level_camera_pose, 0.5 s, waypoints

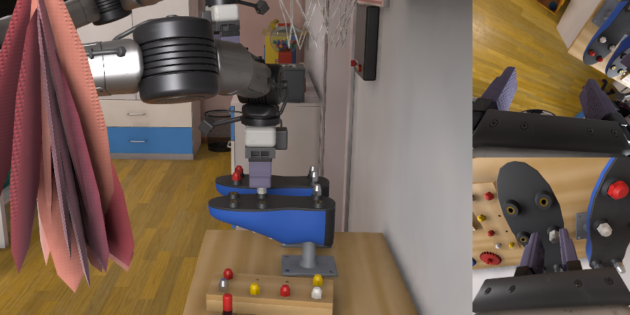R 42 335 1062, 0 100 0, 5 0 100, 25. L -27 138 1351, 5 100 -3, 27 -4 -96, 94. Camera 500, 0 27 96, 100 1 0
R510584516500600500505500600025 L493534588505600497527496404094

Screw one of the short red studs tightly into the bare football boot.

R500582492500600500416500554025 L493535588
